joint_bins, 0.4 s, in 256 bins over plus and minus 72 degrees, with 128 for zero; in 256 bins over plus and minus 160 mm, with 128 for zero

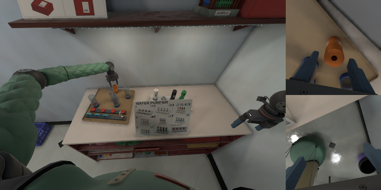R joints 101 99 -112 137 -100 84 -141, 438 -500 316, 0 0 -100, 0 -100 0, 110. L joints 74 47 -95 76 83 -71 69, 883 396 126, 0 0 -100, 61 -79 0, 55. Torso joints 861. Base. Head 7 47. Camera 140 8 819, 67 8 -74, 12 -99 0

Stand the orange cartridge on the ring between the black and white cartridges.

128 128 128 128 128 128 128 255 125 126 127 125 127 132 127 130 128 128 128 128 128 128
